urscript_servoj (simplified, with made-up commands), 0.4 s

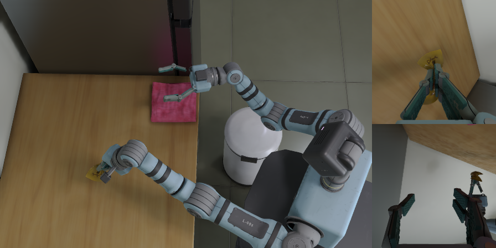R joints 45 8 95 57 -55 -45, 620 -113 1080, 78 62 8, -58 76 -29, 85. L joints 89 -2 35 -5 -92 -96, 671 208 1024, 54 7 -84, 84 -14 53, 2. Torso joints 213. Camera 109 625 2555, 23 -39 -89, -89 -45 -4
right: servoj([0.7869, 0.1463, 1.6580, 0.9882, -0.9643, -0.7919])
right: rq_move(74)
left: servoj([1.5569, -0.0400, 0.6170, -0.0917, -1.6013, -1.6771])
left: rq_move(251)
set_torso([0.213])

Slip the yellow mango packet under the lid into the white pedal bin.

right: servoj([0.7872, 0.1456, 1.6582, 0.9873, -0.9652, -0.7916])
left: servoj([1.5218, -0.1072, 0.7927, 0.2216, -1.5900, -1.1966])
left: rq_move(254)
